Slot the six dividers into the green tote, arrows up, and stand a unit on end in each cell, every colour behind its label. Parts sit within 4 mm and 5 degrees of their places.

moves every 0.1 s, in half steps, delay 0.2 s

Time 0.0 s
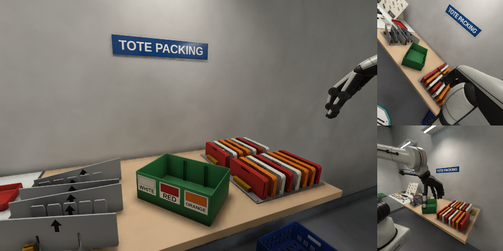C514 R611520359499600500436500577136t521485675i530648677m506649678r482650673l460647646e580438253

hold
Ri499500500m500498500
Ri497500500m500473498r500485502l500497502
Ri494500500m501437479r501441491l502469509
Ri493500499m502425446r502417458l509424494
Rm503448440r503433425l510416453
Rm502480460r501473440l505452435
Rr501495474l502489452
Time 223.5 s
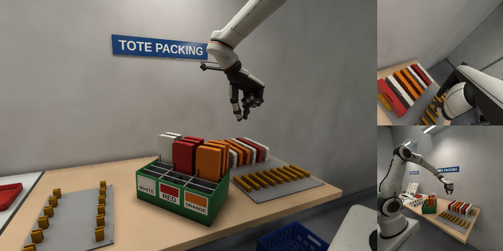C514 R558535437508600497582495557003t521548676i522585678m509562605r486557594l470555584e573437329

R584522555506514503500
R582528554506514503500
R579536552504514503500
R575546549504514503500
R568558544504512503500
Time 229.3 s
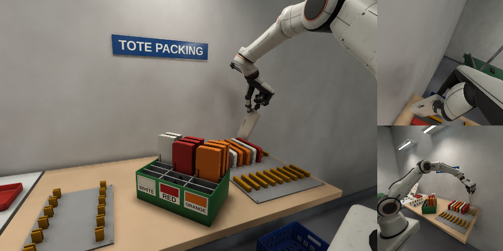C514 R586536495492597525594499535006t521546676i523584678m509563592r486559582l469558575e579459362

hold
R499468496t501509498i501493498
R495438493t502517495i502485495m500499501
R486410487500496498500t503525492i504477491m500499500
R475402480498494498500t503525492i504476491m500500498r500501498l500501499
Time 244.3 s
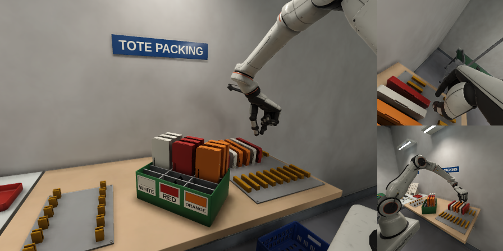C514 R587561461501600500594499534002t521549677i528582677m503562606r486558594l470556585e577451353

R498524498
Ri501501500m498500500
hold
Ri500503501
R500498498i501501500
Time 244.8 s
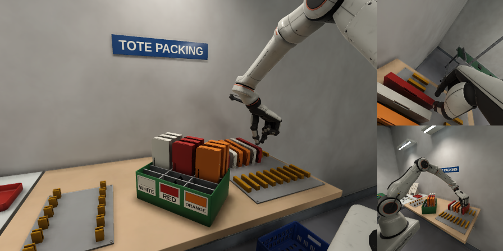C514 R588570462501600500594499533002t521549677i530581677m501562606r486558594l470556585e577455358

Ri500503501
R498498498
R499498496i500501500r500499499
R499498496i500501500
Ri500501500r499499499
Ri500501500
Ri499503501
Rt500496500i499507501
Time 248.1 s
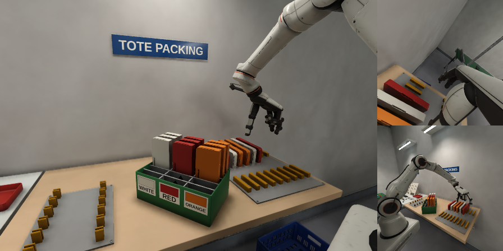C514 R588558462501600500594499533136t521486676i539648677m501640678r484557594l469556585e578451354

Ri498499500m502501500
Ri499500500
Rt500511502i499495501m501494500
Rt500517502i499489501m501489500
Rt500515501i499486501m501489500
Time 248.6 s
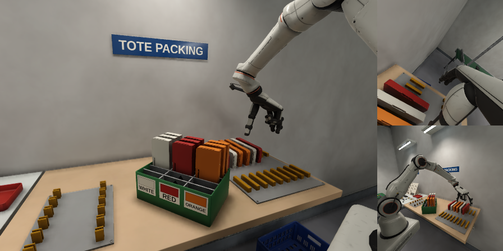C514 R588558462501600500594499533136t521484675i535648677m507649678r484557594l469556585e578451354

Rt500510500i500489500m501489500
Rt500503500i500491500m500488500
Rt500503500i500497500m500495500
Ri500497500m500496500
Rt500506500i499499500m500499500r500500499l501500499
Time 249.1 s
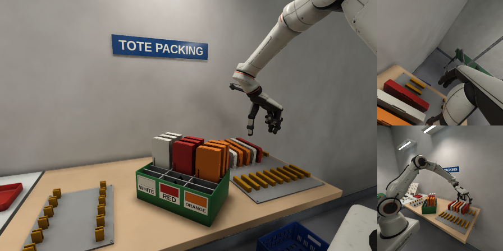C514 R588558462501600500594499533106t521504677i534630678m508632678r484557594l469556585e578451354

Rt500500499m500498500r500500499l501500500
Rt500503500i500499500m500497500l501500499
Rt500498500m501499500r499500500l501500500
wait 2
Rr501500500
hold
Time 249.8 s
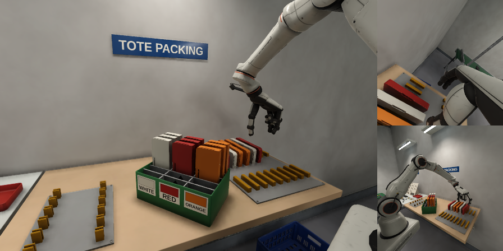C514 R588558462501600500594499533100t521506677i534627678m509627678r484557594l469556585e578451354

hold
Rr499500500
Rr499500500
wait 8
Rt500499500i499501500m500499500
Rt500495500i497506500m498482495
Rt500487500i492513500m498452474
Rt501485500i492514500m499444448
Rt501486499i492513498m501460444
Rt500491498i497507498m501485463
Ri497503499m501496485
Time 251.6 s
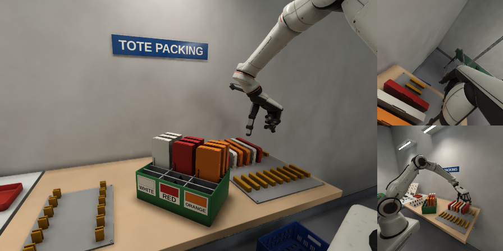C514 R588558462501600500594499533094t522490677i525643678m507569635r484557594l469556585e578451354

Rm501499492
Ri499502499m501500494
hold
hold
hold
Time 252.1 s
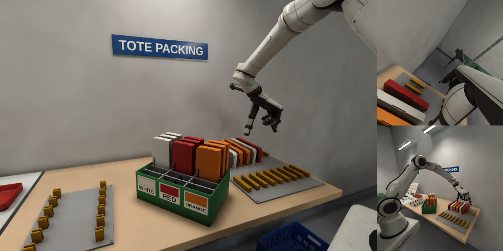C514 R588558462501600500594499533099t521484675i522648676m509562606r484557594l469556585e578451354

Rt500508502i500491502
Rt500513502i500485502
Rt500515501i500484501
Rt500511500i500488500
Rt500509500i500488500
Rt500511500i500487500
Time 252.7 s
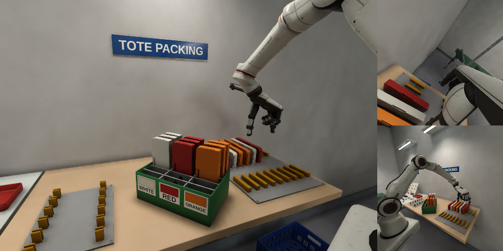C514 R588558462501600500594499533076t522499677i522631678m509562606r484557594l469556585e578451354

Rt500511500i500488500
Rt500510500i500488500
Rt500509500i500488500
Rt500509500i500488500
Rt500510500i500488500
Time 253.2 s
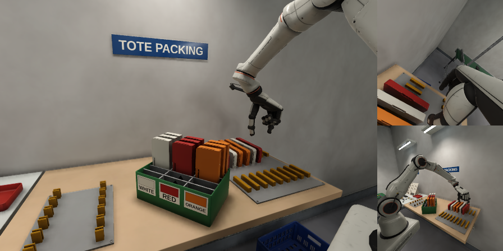C514 R588558462501600500594499533050t522515677i522611678m509562606r484557594l469556585e578451354

Rt500510500i500488500
Rt500511500i500488500
Rt500511500i500488500
Rt500512500i500494500
Rt500512500i500495500
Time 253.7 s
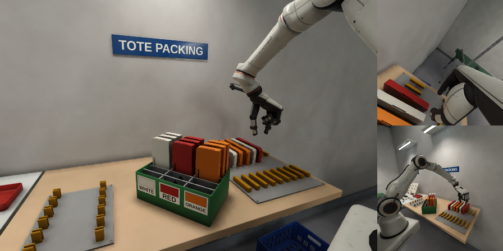C514 R588558462501600500594499533024t522531677i522591678m509562605r484557594l469556585e578451354

Rt500512500
Rt500505498i501492498m500500499r500500499l501500499
Rt500502500i500499500m499500500r500501500l501500500
Rt500503499i500498499
Rt500510498i501493498m500500497r500501498l501500498
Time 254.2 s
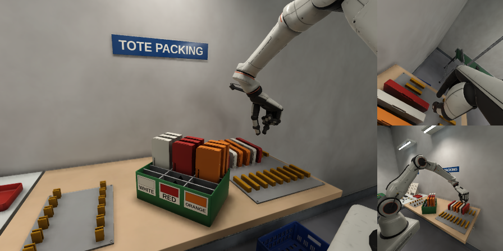C514 R588558462501600500594499533003t522547676i523581677m509562605r484557593l469556584e578451354

Rt499500500i500501500m501500500r500500501l501500500
Rt500502499i500498499m500500499r500500499l501500499
Rt500497502i499506502m500500502r499500501l501500501
hold
Rt500498501
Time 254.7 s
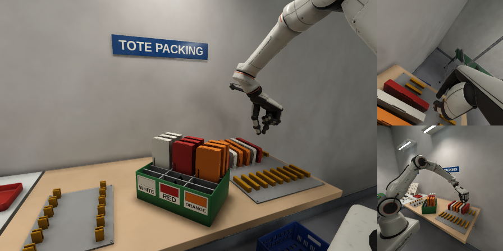C514 R588558462501600500594499533000t522551675i523579677m509562604r484557593l469556584e578451354

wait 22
R500500498
R500508498
R500516498
R501520496
R501520496
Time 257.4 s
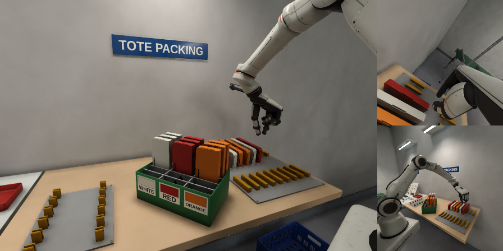C514 R588558462501600500594499533002t522549677i522583678m509562605r484557594l469556584e578452354

R500520498
R500522498
R500522498
R500520498
R500518498
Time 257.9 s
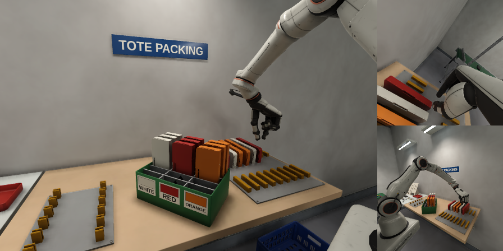C514 R588565462501600500594499533002t522549677i522583678m509562605r484557594l469556584e577454356

R501516496
R500510498
R500502498
hold
hold
